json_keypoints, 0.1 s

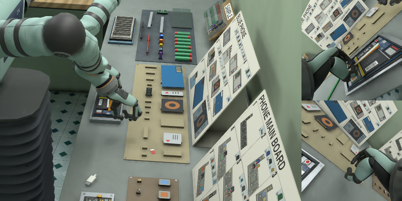R 455 -144 50, 0 0 -100, 100 -8 0, 6, tips 14 26 91, 15 53 91, 5 36 63. L 387 39 31, 0 0 -100, -100 -10 0, 0, tips 15 -32 90, 16 -45 92, 5 -38 53. Base. Camera 530 -1356 853, -1 86 -52, 100 4 5
{"right": {"points": [454.5, -144.3, 169.9, 442.1, -143.3, 49.8, 467.9, -145.4, 49.9], "thumb": [14.3, 26.0, 90.8], "index": [15.0, 52.5, 91.3], "middle": [5.3, 36.5, 62.8]}, "left": {"points": [387.0, 39.5, 151.2, 377.4, 38.2, 31.2, 397.3, 40.1, 31.2], "thumb": [14.9, -31.7, 90.4], "index": [15.6, -45.2, 91.8], "middle": [5.3, -37.7, 52.6]}, "base": [0.0, 0.0, 0.000]}

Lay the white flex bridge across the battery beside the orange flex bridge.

{"right": {"points": [454.4, -144.5, 169.9, 442.2, -143.5, 49.8, 467.7, -145.6, 49.9], "thumb": [14.3, 26.5, 90.3], "index": [14.8, 52.3, 90.5], "middle": [5.3, 36.6, 63.1]}, "left": {"points": [388.5, 39.9, 148.9, 377.2, 38.5, 29.1, 397.2, 40.1, 28.8], "thumb": [15.6, -36.1, 88.2], "index": [16.4, -40.3, 88.9], "middle": [5.3, -37.7, 52.5]}}
